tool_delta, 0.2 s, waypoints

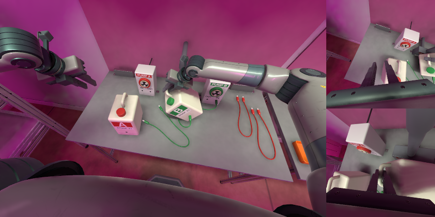R 18 548 503, -44 85 28, 89 46 0, 16. L -324 394 400, 4 89 46, 95 -17 26, 31. Base. Camera 727, 0 82 57, 100 0 0

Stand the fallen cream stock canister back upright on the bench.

R506498472515501505484 L500499500500500500501 B500500500
